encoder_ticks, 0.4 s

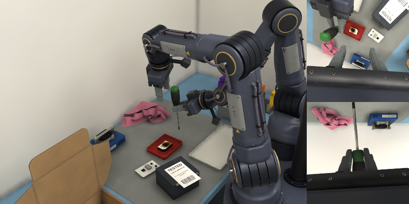R joints -72 37 -36 134 -122 39 153, 451 -46 218, 88 -3 -48, 0 100 -5, 25. L joints -54 18 -38 90 4 72 27, 436 75 348, 9 -25 -96, -17 95 -26, 52. Torso joints 578. Base. Camera -133 952 939, 49 -70 -52, -83 -55 -5
1231,2464,1641,3570,657,2490,3784,25,1428,2256,1616,3069,2098,2872,2351,52,578,0,0,2048

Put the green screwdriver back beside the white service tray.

1210,2429,1624,3577,860,2417,3762,0,1432,2206,1604,3099,2067,2885,2337,52,578,0,0,2048
